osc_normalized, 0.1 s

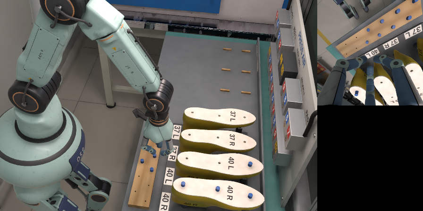R 362 -25 163, 0 0 -100, 87 50 1, 19, tips 0 -17 146, 15 8 146, -15 9 146. Base. Camera 473 -718 1137, -11 67 -74, 99 16 0

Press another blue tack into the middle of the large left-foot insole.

[-0.035, -0.001, -0.128, 0.000, 0.000, 0.000, 0.73, 0.000, 0.000, 0.000, 0.000, 0.000, 0.000, 0.000, 0.000, 0.000, 0.000, 0.000, 0.000]
